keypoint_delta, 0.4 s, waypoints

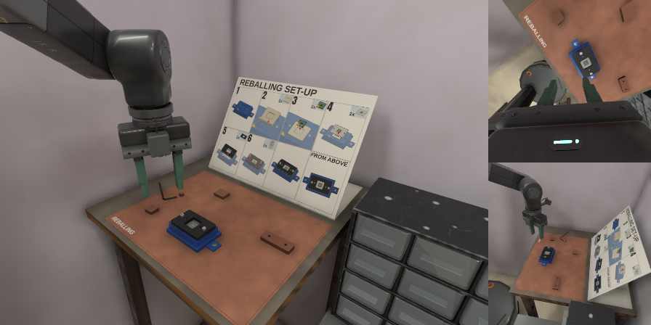R -150 264 446, 0 100 0, 91 0 42, 50. Base. Camera 402, 0 44 90, 100 0 0

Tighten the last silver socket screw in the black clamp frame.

R499494495500501497498501502 B500500500
